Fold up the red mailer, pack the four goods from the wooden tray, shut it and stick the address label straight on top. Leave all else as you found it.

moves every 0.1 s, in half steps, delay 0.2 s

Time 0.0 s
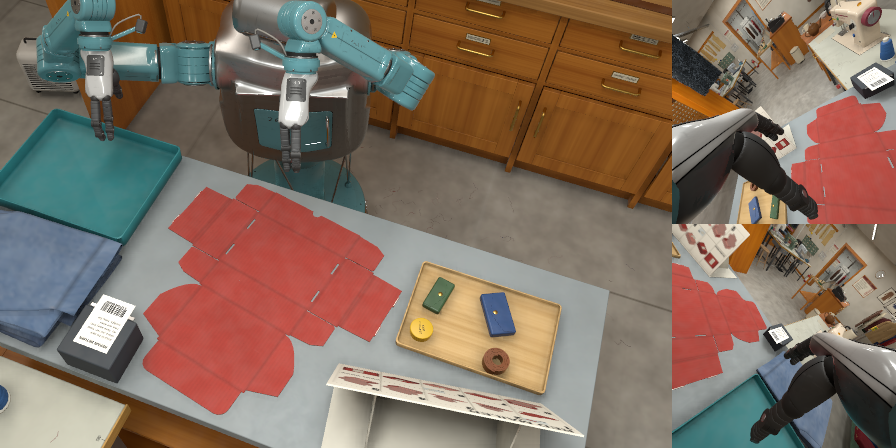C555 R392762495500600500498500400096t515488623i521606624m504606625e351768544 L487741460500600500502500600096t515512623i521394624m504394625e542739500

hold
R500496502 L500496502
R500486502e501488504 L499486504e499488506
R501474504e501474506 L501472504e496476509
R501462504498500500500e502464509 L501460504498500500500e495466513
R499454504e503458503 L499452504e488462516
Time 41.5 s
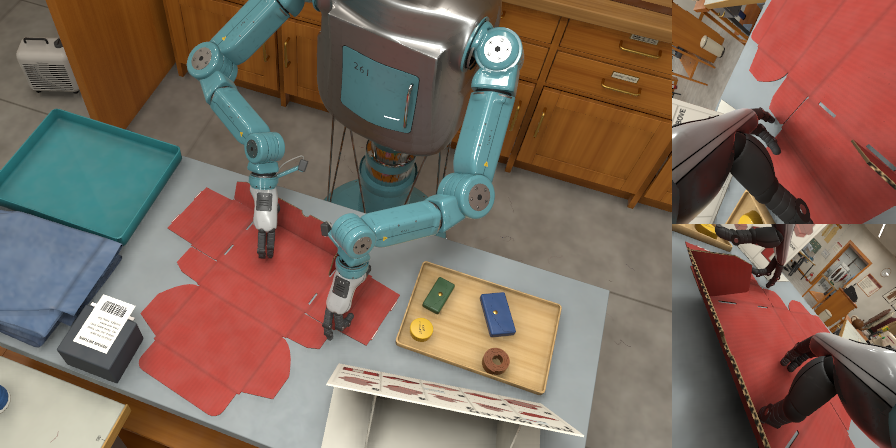C555 R472831466500600498494498400068t515505625i521589625m504589625e435782554 L518829421533592523545464581096t515536606i520371607m504433614e577785463

Rt502502500 L497518503530500546500m500510493
L507520497543502568500m500509493
L513522497549502579500m500509492
Rt503502500 L513522499547502579500m500508492
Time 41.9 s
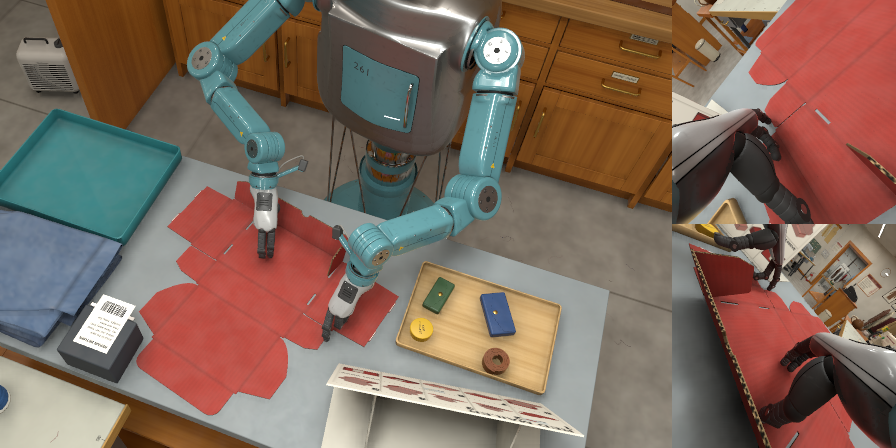C555 R472831466500600498494498400068t514505624i521589625m504589625e435782554 L517830421503592538556467576096t515536606i515368604m505447605e585789465

L505512503535498568500m500508491
L493498511520494552500m500507491
Rt504502501 L486482515510492535500m500506491
Rt504503501 L482478516505494524500m500505491
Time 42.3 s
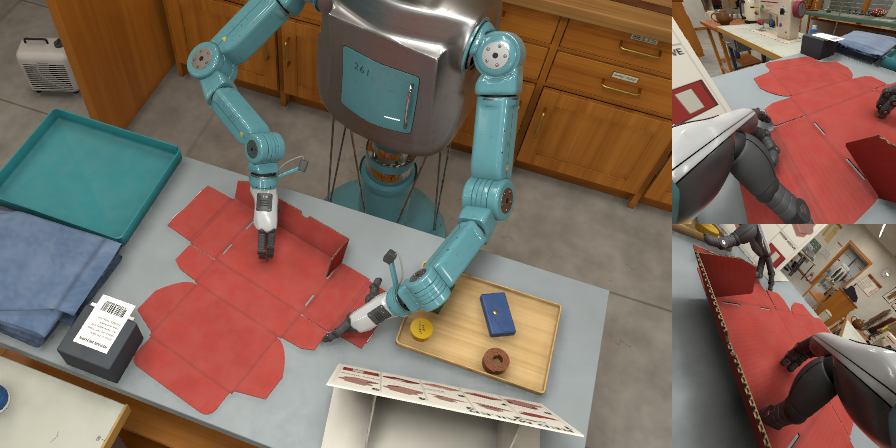C555 R472832465500600498494498400069t514505624i521589625m504589625e435782554 L517831421459572557566481572096t515536606i515367604m505456595e593796471

L485486513503500513500m500505490
Lm500504490
Rt504502501 Lm501503490
L492504506m501503490
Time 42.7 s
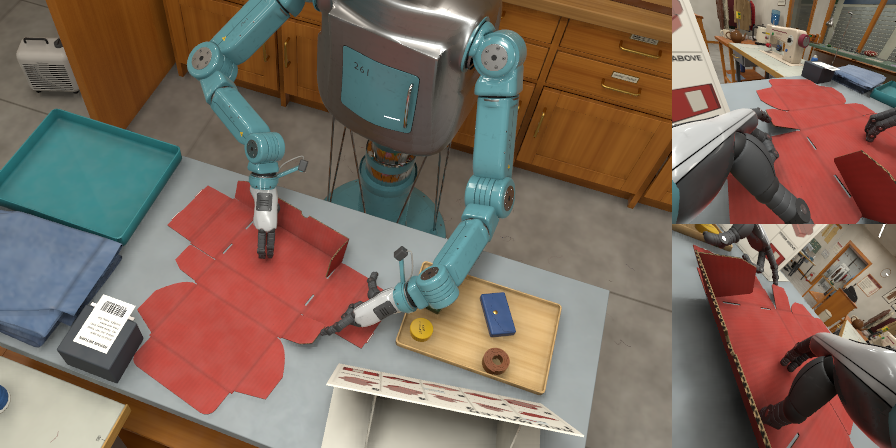C555 R472831465500600498494498400069t514505624i521589625m504589625e435782554 L516827423449566555564487575096t515536606i517366604m505463583e594799475

Rt505502501 L493504504499506494500m500502491
L497500493488512464500m500501492
L502496482477518433500m500499494
L498496483470518417500m500498496
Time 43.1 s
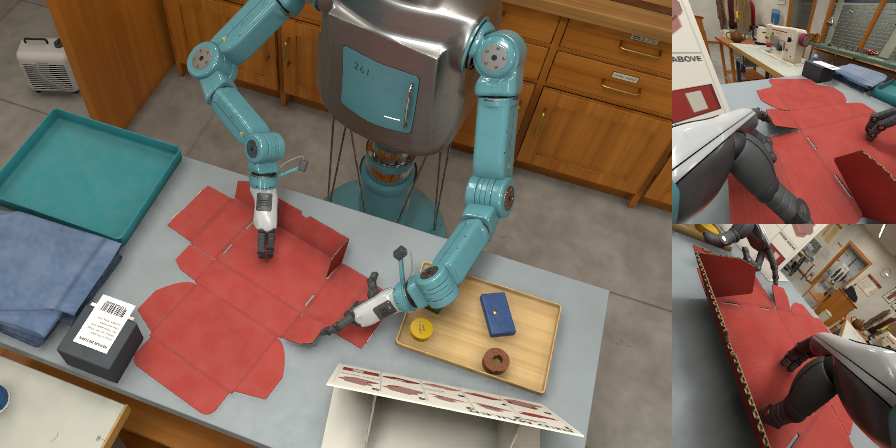C555 R472831465500600498494498400068t514505625i521589625m504589625e435782554 L516828422456573553564484575096t515536606i517367604m505465571e594797473

L492504490466514412500m500497497
L484512500464508411500m500497497
L476514507464504419500m500497497
Rt504502500 L475508509479502458500
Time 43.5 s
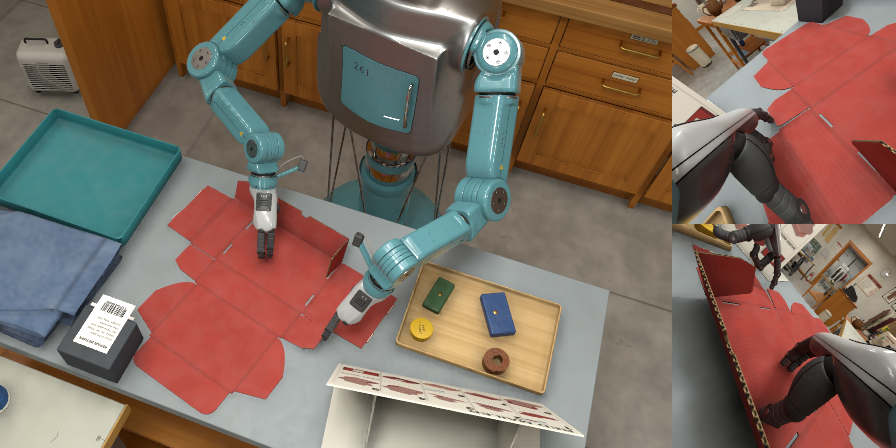C555 R472831466500600498494498400068t515505625i521589625m504589625e435782554 L516830419520593530552465577096t515536606i520370607m505462566e582787464

L483512510504502499500
L497516503530502540500
L506520499544504566500
L511524496551504578500
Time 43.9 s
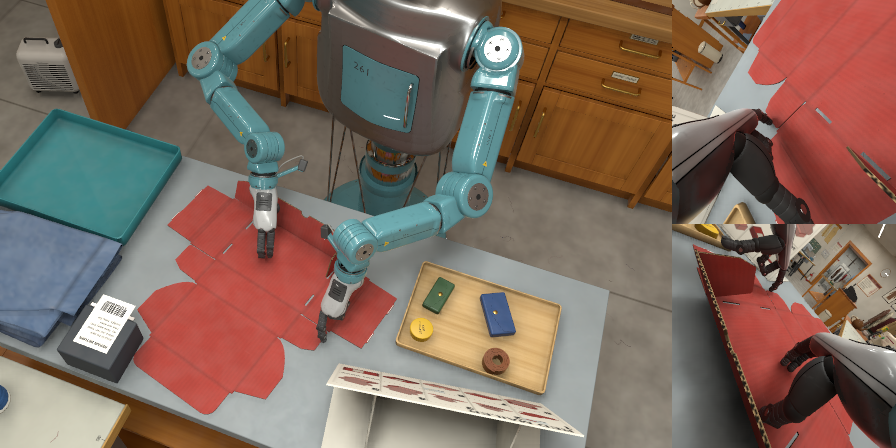C555 R472831466500600498494498400068t515505624i521589625m504589625e435782554 L515830420517594530553465578096t515536606i513371606m505460564e579786464

L511524496548504573500
L511522496527502543500
L511518498503500507500
Rt505502501 L503512503481500477500
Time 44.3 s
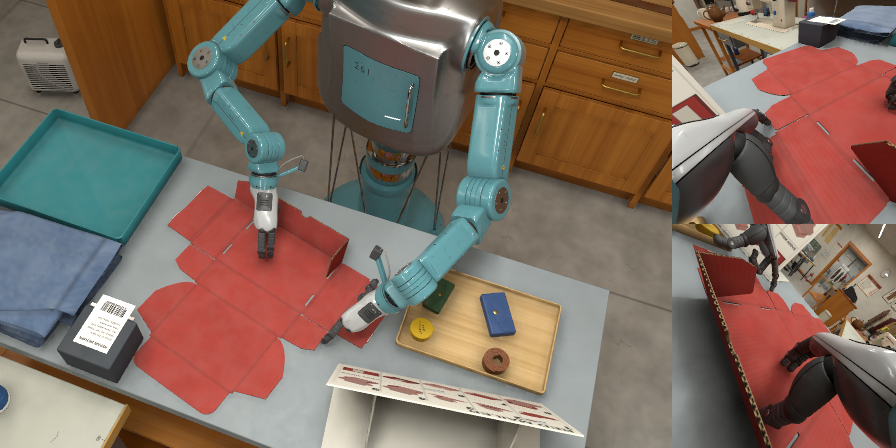C555 R472831466500600498494498400068t515505624i521589625m504589625e435782554 L517832419474581552567476570096t515536606i515370606m505460564e589792467

L499508506466502455500
L494508509453502439500
L489510510445500429500
L487512511441500426500
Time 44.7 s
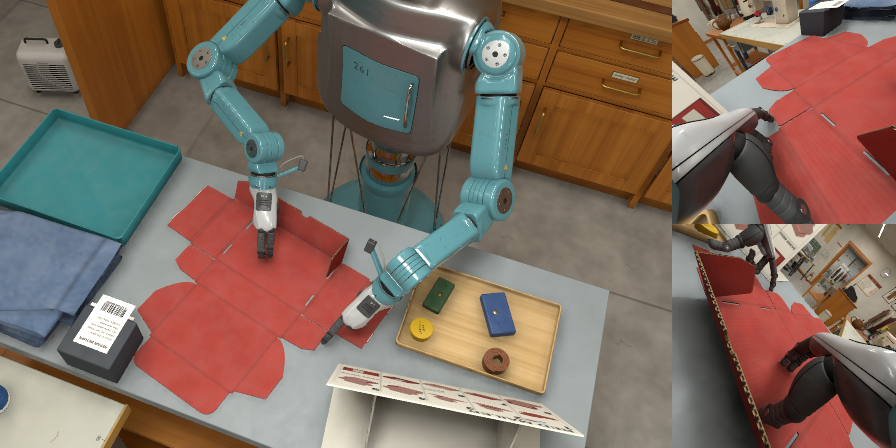C555 R472831466500600498494498400068t515505624i521589625m504589625e435782554 L518833419497596529560479577096t515536606i522368606m505460564e590793468

L487512511448498434500
Rt504501500 L487510509478498472500
L488508507513500515500
L493506504534502545500e541508501
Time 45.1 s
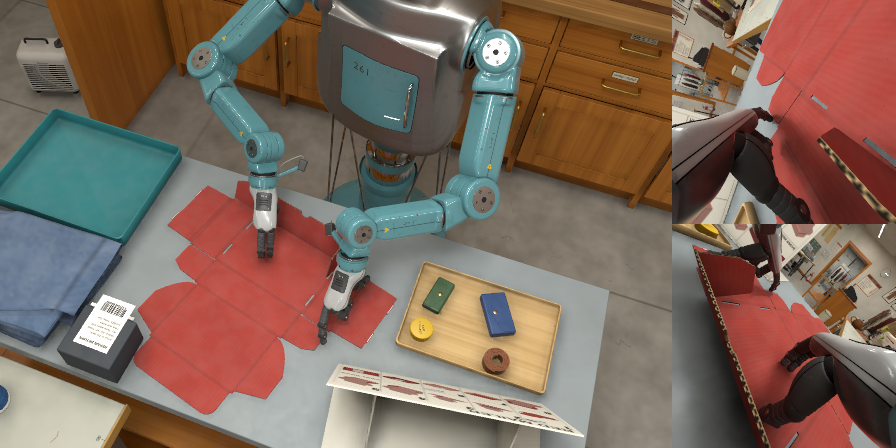C555 R472831466500600498494498400068t516505624i521589625m504589625e435782554 L517834420533594495552486584096t515536606i519368605m505460564e581792469

L497508503544502558500
L500508502550504565500
L500510502553506570500
L500512502555506573500
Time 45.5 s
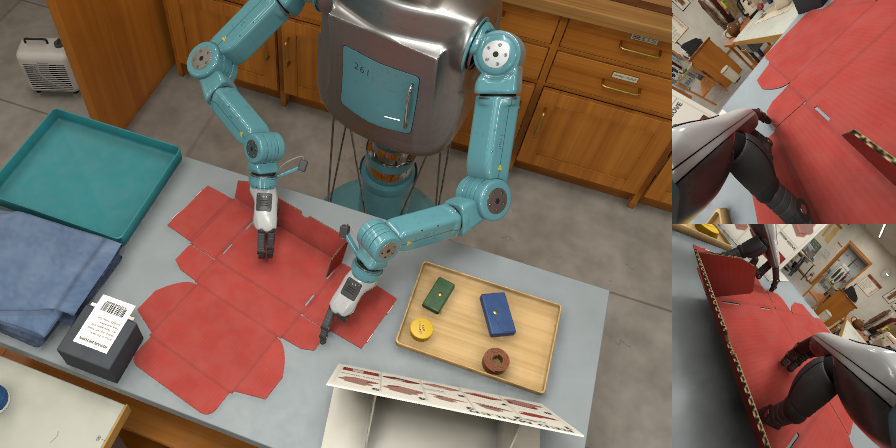C555 R472831465500600498494498400069t515505624i521589625m504589625e435782554 L515835421494597523558485580096t515536606i514368604m505460564e591795470

L498514501554506568500
Rt505501501 L496504501542510541500
L493492503526516510500
L488482505516514502500
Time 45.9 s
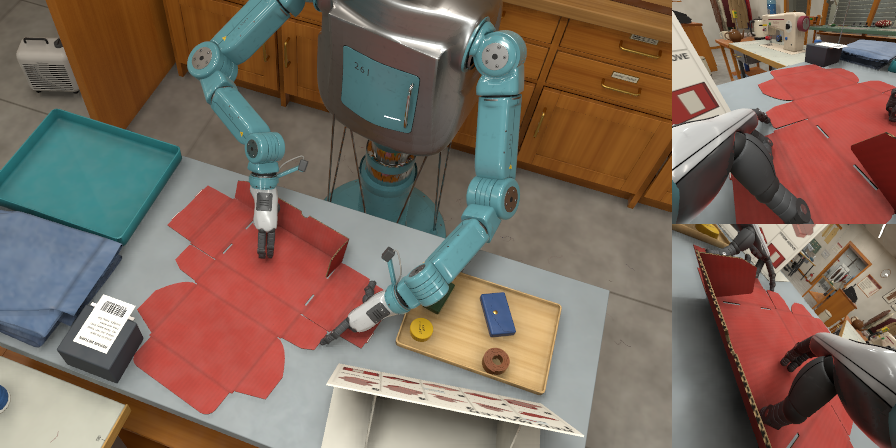C555 R472831465500600498494498400069t515505624i521589625m504589625e435782554 L516834420456573551565487575096t515536606i515367603m505460564e594797472

Rt505502501 L486478509511510505500
L482476514506506510500
L477478517503502513500
L480490516504504511500
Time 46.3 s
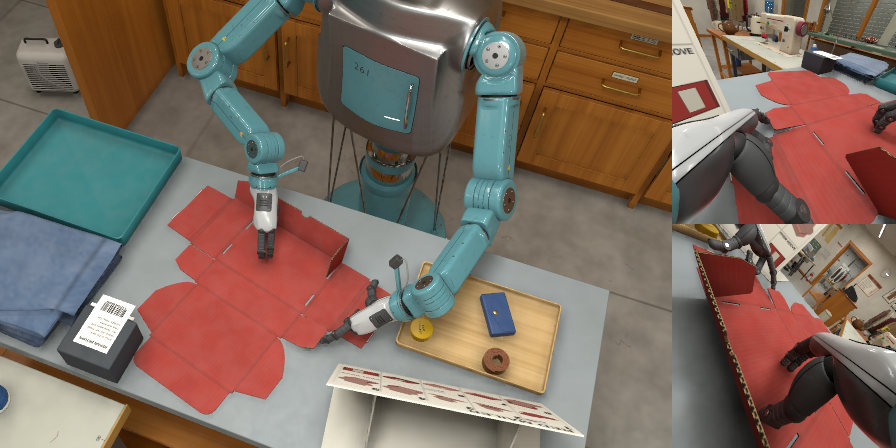C555 R472831465500600498494498400069t515505625i521589625m504589625e435782554 L515829420454568557566484573096t515536606i513367603m505460564e593795470

L485500513
hold
L487504509502510499500
hold
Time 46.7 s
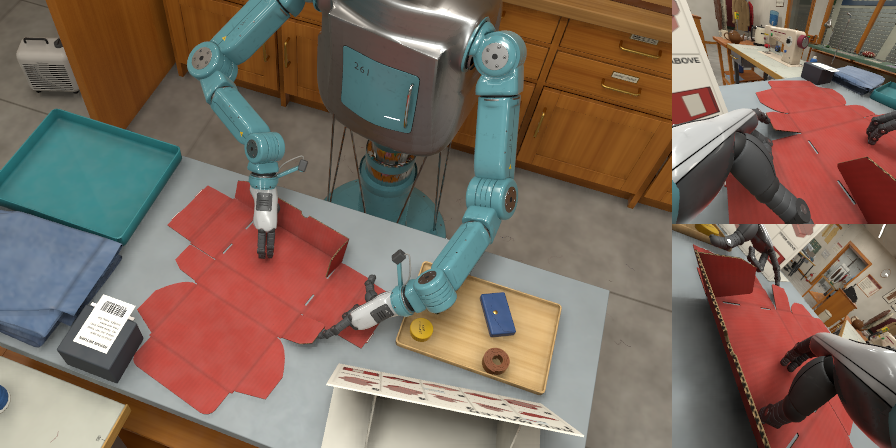C555 R472831465500600498494498400069t515505625i521589625m504589625e435782554 L514827421449566556565488575096t515536606i513367603m505460564e594797472

hold
Rt505502500 L475490519502508499500
L463474526
Rt506502500 L452470530506520483500
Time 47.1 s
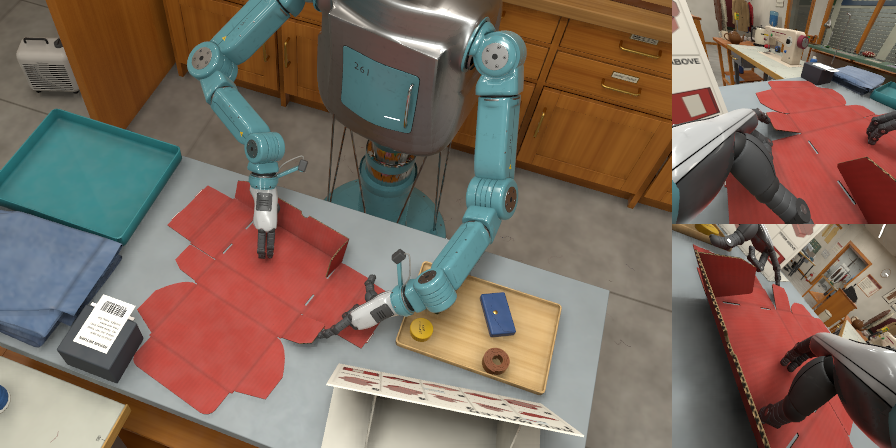C555 R472831465500600498494498400069t515505625i521589625m504589625e435782554 L513826422449566555565488575096t515536606i514367604m505460564e595797472

L446474528510532467500
L443488534505526460500
L442498536497514460500
L447494535487506468500
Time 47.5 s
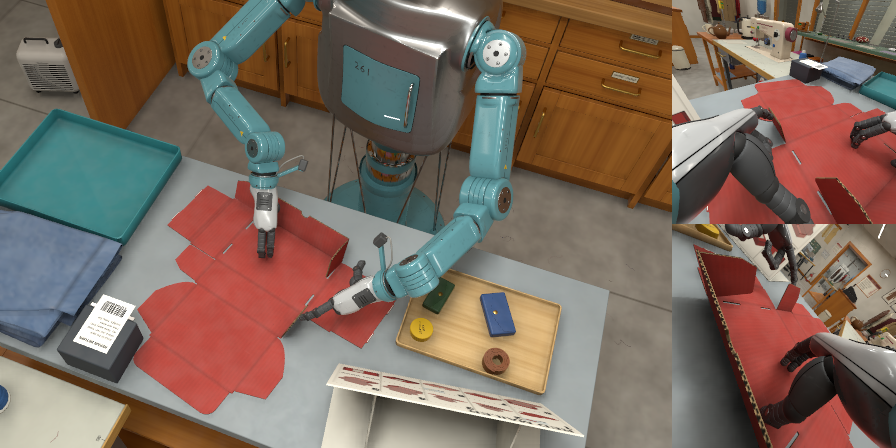C555 R471831465500600498494498400069t516505624i521589625m504589625e435782554 L504820428467573560570476567096t515536606i521369606m505460564e586791467

Rt504502501 L447504535484504472500
Rt504502501 L449520531482502471500
Rt504502501 L452530528482500471500
L461542526481500469500
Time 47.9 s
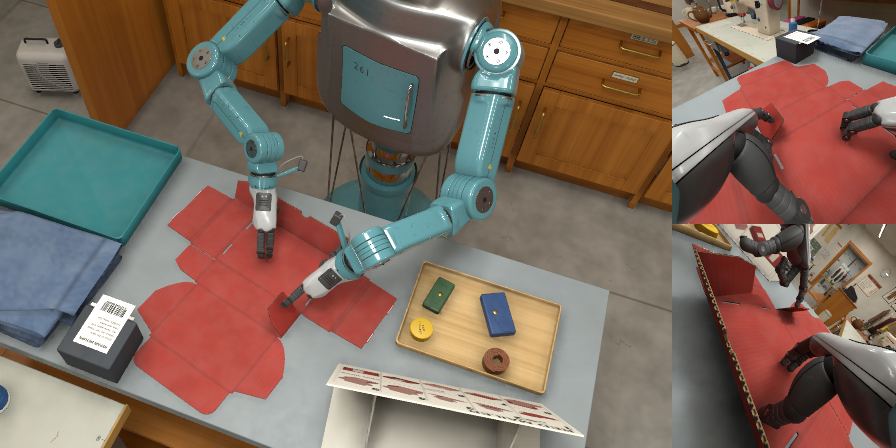C555 R471831465500600498494498400069t516505624i521589625m504589625e435782554 L494821435486585551565469569096t515536606i521370607m505460564e577788466

Rt504502501 L469546519480502471500
L483532510486502480500
Rt503502501 L498512501496500493500
L512482493504500499500
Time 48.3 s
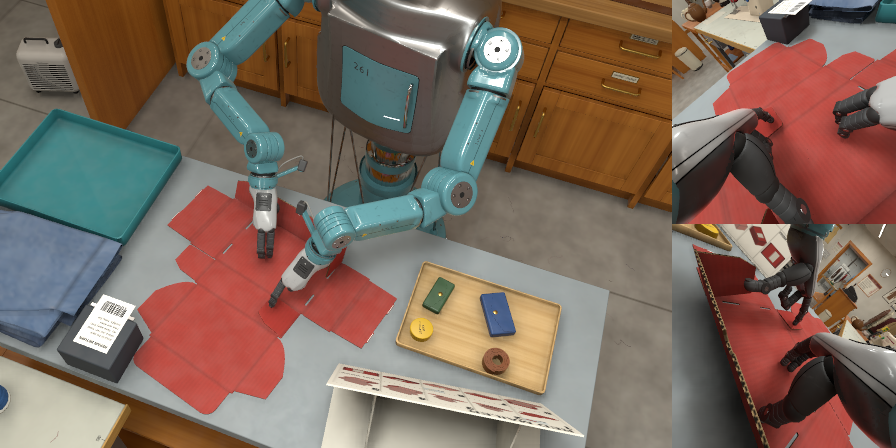C555 R472831466500600498494497400068t516506625i521589625m504589625e435782554 L489828438502592538559468574096t515536606i520370606m505460564e568786468

Rt504501500 L524450485508502502500
L534424479505500505500
L546420480499498506500
L567420479483496504500
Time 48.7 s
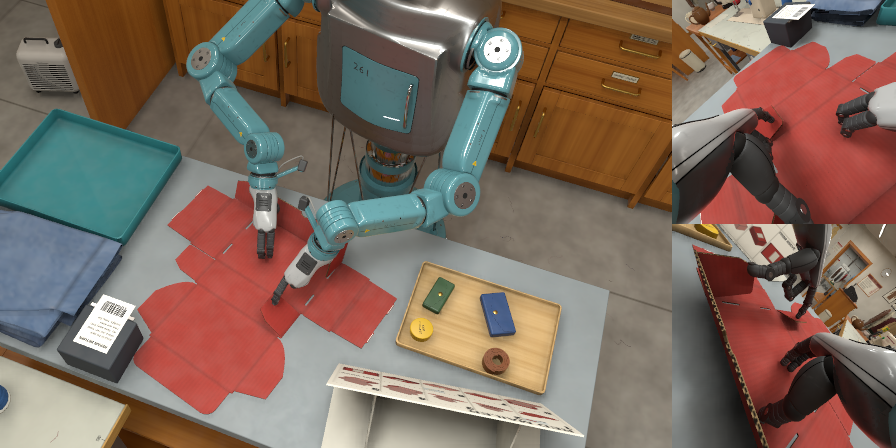C555 R472831465500600498494498400069t515505625i521589625m504589625e435782554 L494817435499592539560469574096t515536606i521370607m505460564e571784465

L580426482471496501500
Rt503502500 L556454489479496501500
L520484494
L500502498
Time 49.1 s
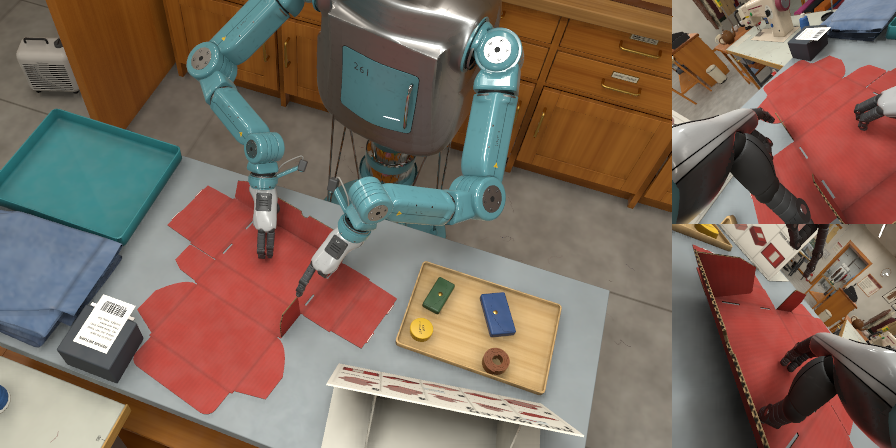C555 R472831466500600498494498400069t515505624i521589625m504589625e435782554 L506804432496597525558482579096t515536606i521370607m505460564e585784461

hold
hold
hold
hold
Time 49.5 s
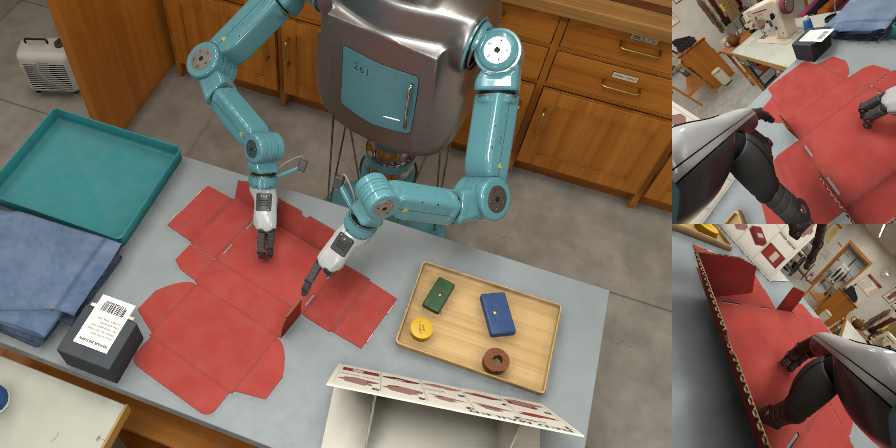C555 R472831465500600498494498400069t515505624i521589625m504589625e435782554 L507804432496597525558481579096t515536606i521370607m505460564e585784461

R495486503t503497501i500505500m500505500 Lt501495506i500506505m500492538
R487450501498498500500t504490501i500511500m500511500 L496500499498506500500t501489509i500511509m499451561
R462414495498490500500t500485499i500512500m500516500 L485494505489528504500t500489509i500512510
R437406495502486500500t498482496i500516496m500517498 L473490510480552506500t500492506i500512509
R425406496504486501500t497483494i500517493m500517495 L466488513478564507500t500496503i500513508
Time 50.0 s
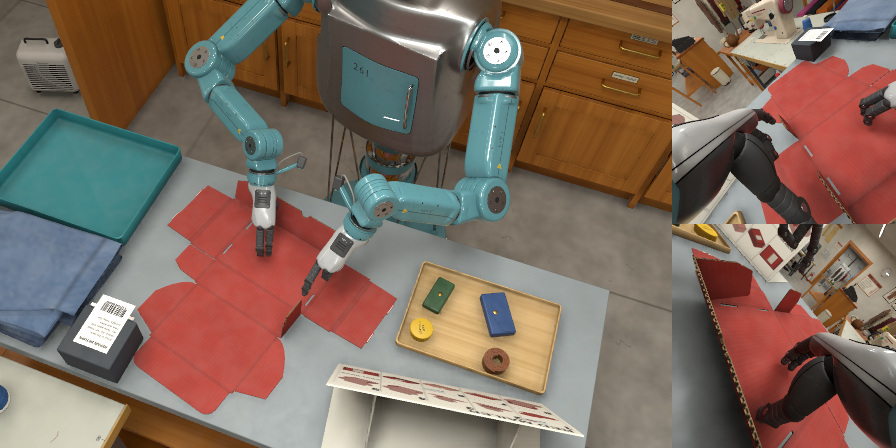C555 R470825466500600498495498400082t518499625i521596626m504596625e432777554 L506804432497597524562483577096t515530612i521377613m505441615e585784461

R419414501506494499500t498483492i500515492m500518491e464434512 L465490516477564509500i500514507
R419440520515518499500t499482489i500517488m500515490 L461496534475556509500t500493503i500513505
R419470536522542501500t498483488i500515488m500513490 L457506558476542507500t500488505i500511503
R428494544524554502500t498489491i500513490m500510492 L461532579485506503500t500491504i500508501
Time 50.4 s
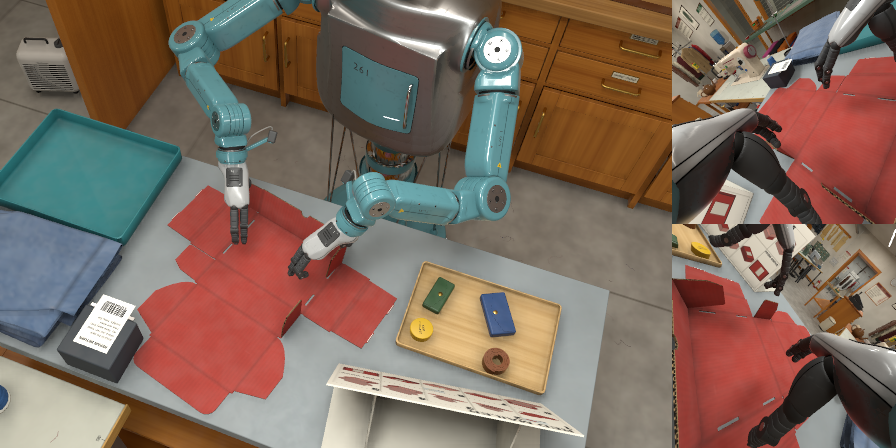C555 R453806466500600502501502400096t516478618i521615619m504618619e424764557 L499802434499600508590498544096t515524618i521393623m504412625e584782460

R434510546524558502500t500495495m500507494 L472560584494474501500t500493504i500509501
R439528541528560505500t501498497 L484584558500472502500t500494503
R443546532532554505500 L494598525t500489502i500507500
R462578503532536505500 L499596504t500489501i500505500
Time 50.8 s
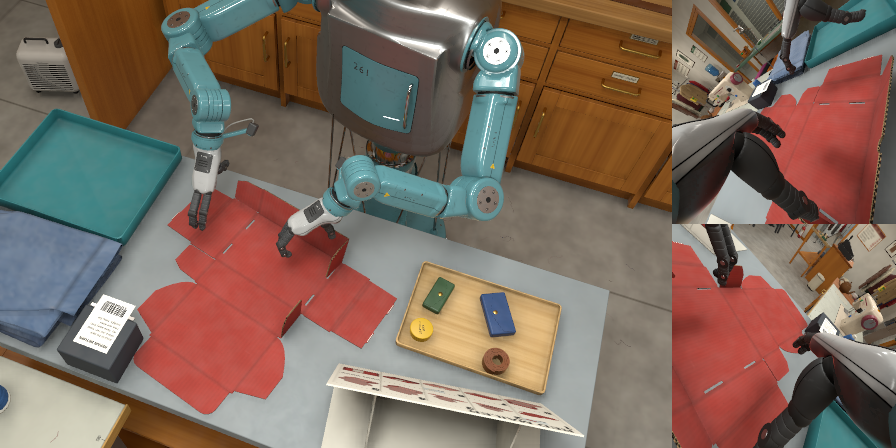C555 R439805477504598519462519409096t515465608i521630607m504630609e423762559 L492811450497600498590503543090t515513623i521405625m504412625e583792468

R482598481530516503500 L500582500t500490500i500504500e514520518
R494570482520506503500 L500564498t500493500i500501500
R500526492 L502548499t500494501i500506500m500502500
L501526502t500497500i500501500m499500500
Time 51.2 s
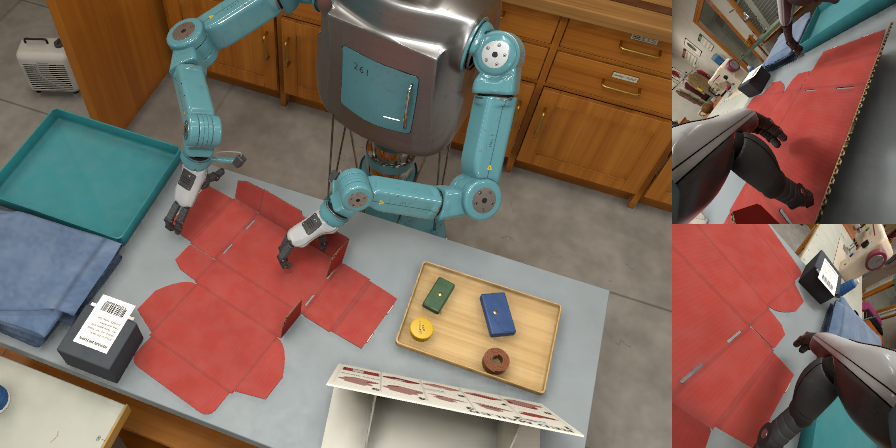C555 R432821478509592539442537427096t515464607i521630607m504630608e429766549 L492829452497600499589503546074t515500624i521411625m504412625e586797473

Lt500493501i500502500m500501500
R500504498500498500500 Lt501486501i500505500m500503500
L504522499t502495500i500498500m500499500
Rm500496506 Lt502494500
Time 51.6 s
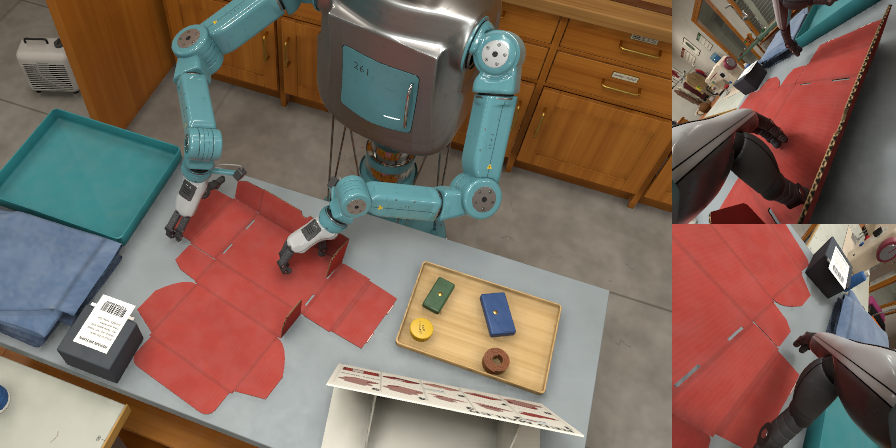C555 R432822478508591540442537427096t515464607i521630607m504630608e429766549 L491831452497600499589503546072t514500624i521413625m504412625e585797473

Lt502494500
Rm500490506 Lt502493501
Rm499487506 Lt502492501
Rm498493506
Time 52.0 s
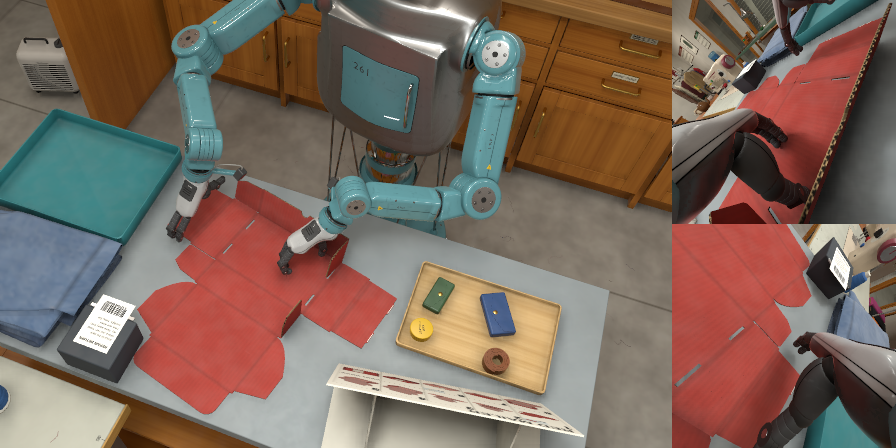C555 R432822478508591540442537427096t515464607i521630607m504626614e429767549 L492832452498600500589502546072t514499624i521412625m504412625e585797473

Rm499486504 Lt502491501
Rm500486503 Lt502490501
Rm502485503 Lt502489501
Rm501486502 Lt502488501
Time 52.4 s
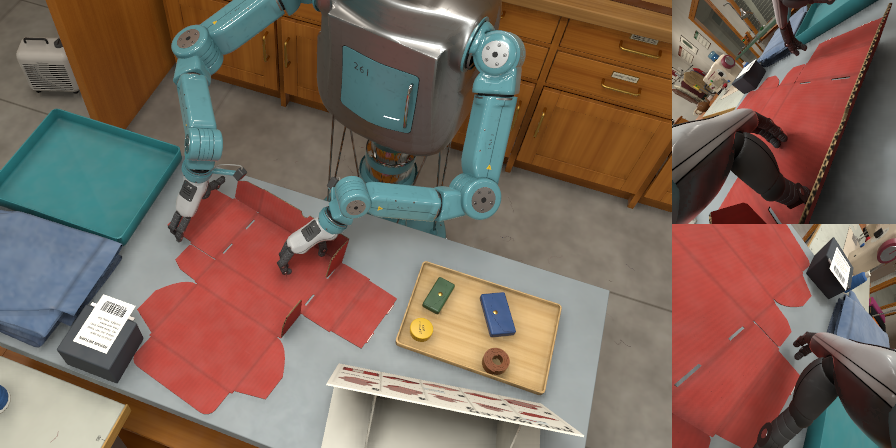C555 R432822478508591540442537427096t515464607i521630607m503612620e429767549 L492832452498600500589502545073t515499624i521412625m504412625e585797473

Rm501486501 Lt502487501
R499502498m500486500
Rm500486499 L502520500497498503500t502486501
Rm500486498
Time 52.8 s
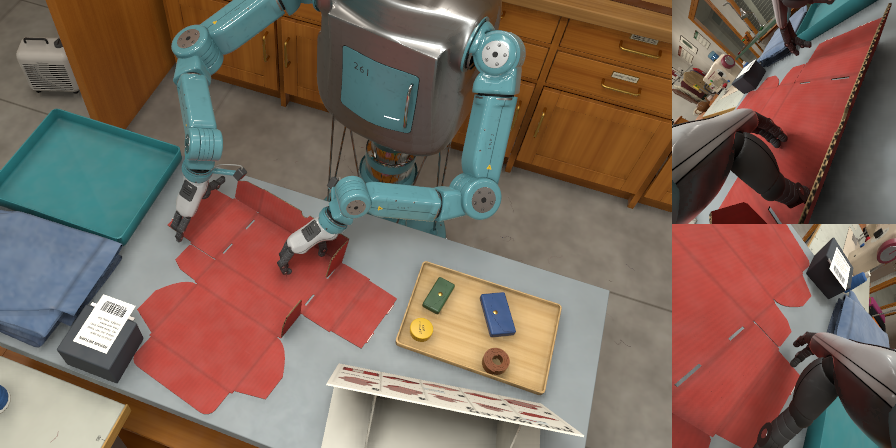C555 R432822478508591540442537427096t515464607i521630607m504594622e429767549 L492832452498600500589502545072t515498624i521412625m504411625e585797473

Rm500486498 Lt503485501
Rm501487497
Rm501487496 Lt503485500
R497502495m500488495 Lt503485500
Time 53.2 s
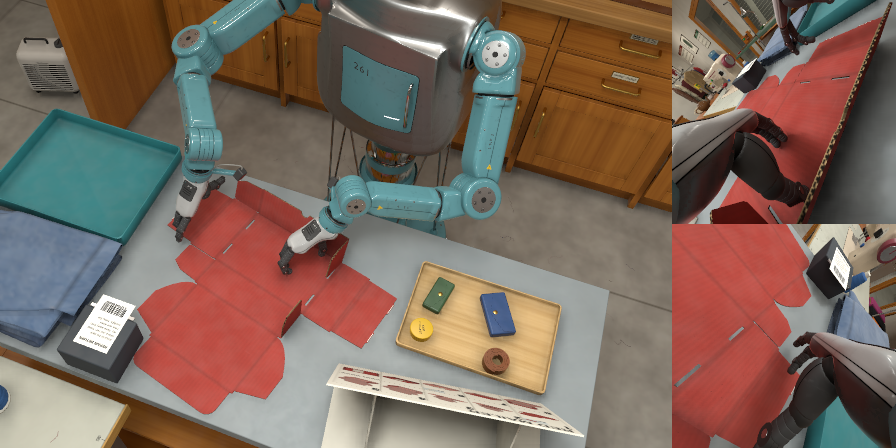C555 R432822478508591540442537427096t515464607i521630607m504577620e429767549 L492831452499600499589502546071t514497624i521412625m504411625e585797473

Rm500488495 Lt503484500
Rm500489494
R499502498m500489493 Lt503484500
Rm500490493 Lt504483500
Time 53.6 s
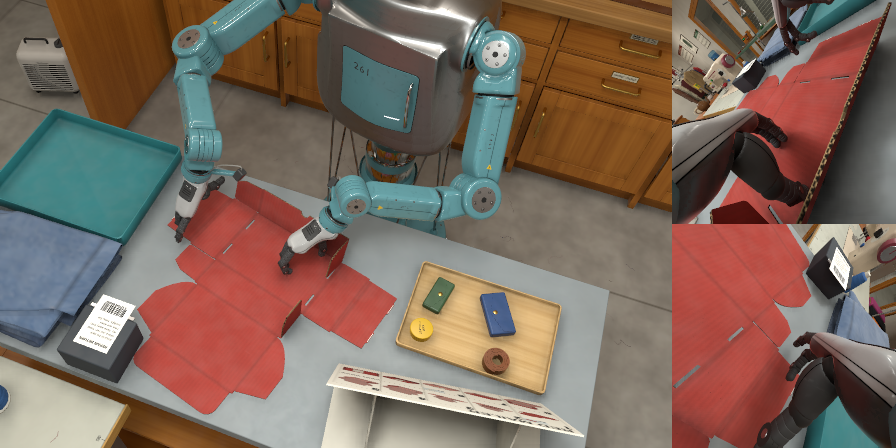C555 R432822478508591540442537427096t515463606i521630607m505562614e429767549 L492832452499600499589501546071t515497624i521412625m504411625e585797473

Rm500490492
R499512496m501491492
R501526494m500492492 Lt504482500
R503538495m500492491
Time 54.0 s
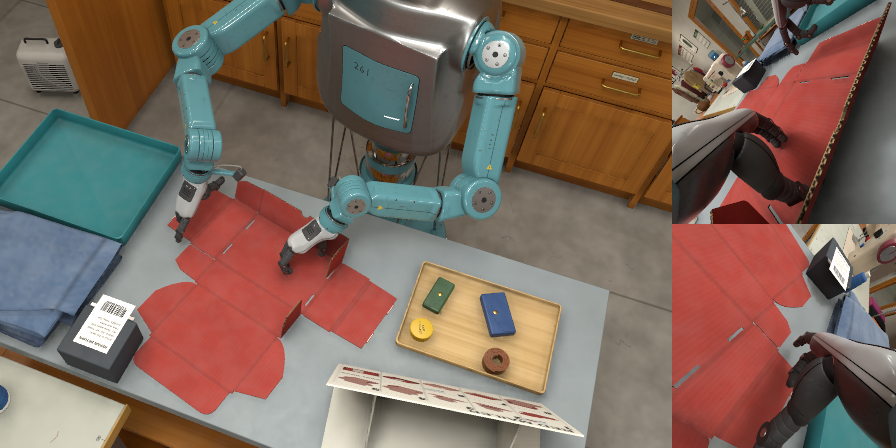C555 R432822478508591540442536427096t515464606i521630607m505549605e430767548 L492832452499600499589501546070t515497624i521412625m504411625e585797473

R503542495m500493491
R504532491497500495500m500494491e504508499 Lt504481500
R511516488491500486500m500494491e496504507
R508516494479500466500i502500500m500495490
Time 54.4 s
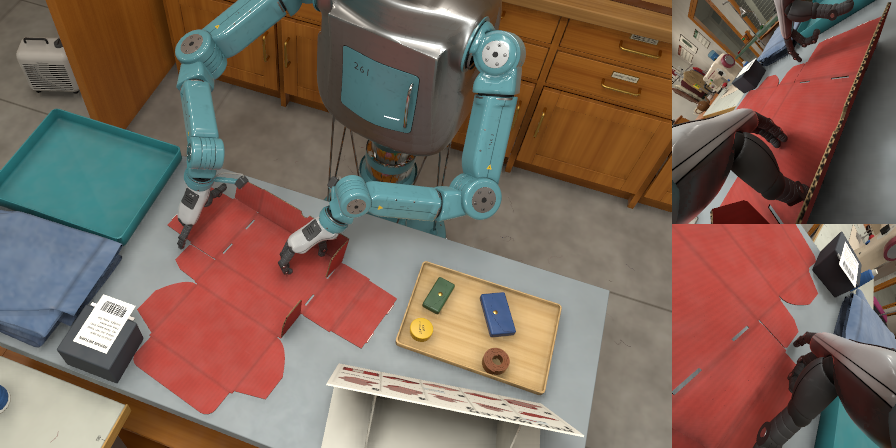C555 R433829477508592539442536427096t515464606i520630607m505539594e431769548 L492832452499600499589501546070t515496624i521412625m504411625e585797473

R499518504464498442500m500496490
R491520510452496425500m500496490
R491522510450498418500m500498491 Lt505481499
R494516507451502431500m500499493
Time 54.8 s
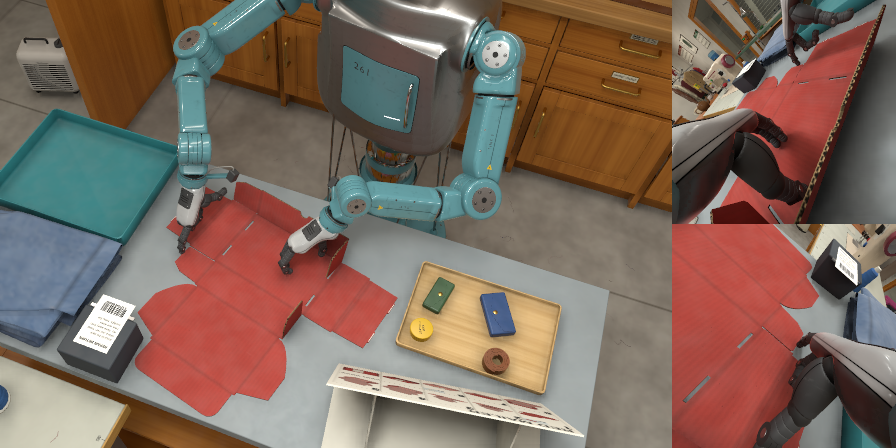C555 R433831476534592518452534419096t515464606i515634603m505533582e426774562 L492831452499600499589501546069t514495624i521412625m504411625e585797473

R503504505456506451500m500501495
R508488500467510467500m500502496 L498522500
R510478494476510480500m500502496 Lt505484500
R510482494486508490500m500502496
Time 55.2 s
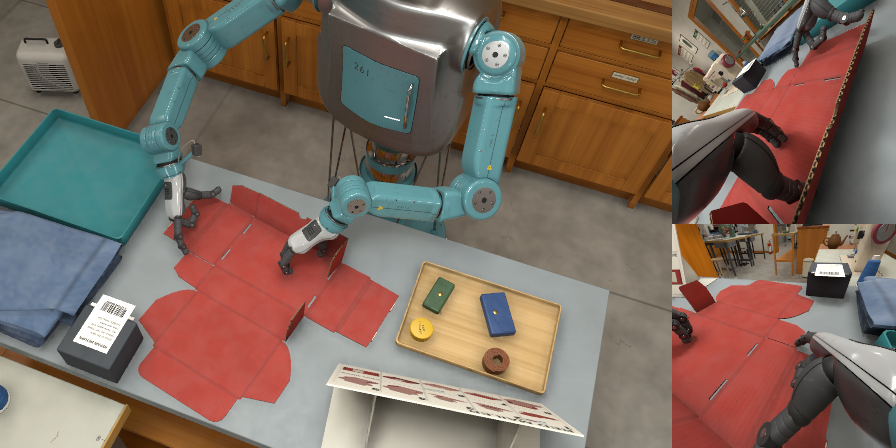C555 R435831476568572486461519410096t515464606i521631606m505532573e428783575 L492831452499600499589501546067t515493624i521412625m504411625e585797473

R505494495m500502497
Rm500503497 Lt506484500
R499502498m500503497 Lt506485500
Rm500503497
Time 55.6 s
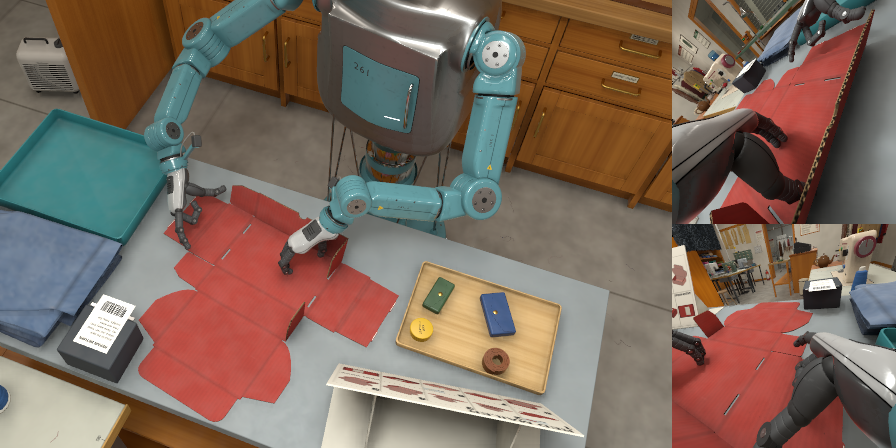C555 R436828475571566476457513411096t515464606i521630607m505535568e429785577 L492831452499600499589501546067t514494624i521412625m504411625e585797473

R489500495513494513500m500503497
R472496489538486540500
R467496484554484560500 Lt506485500
R476502482559486570500
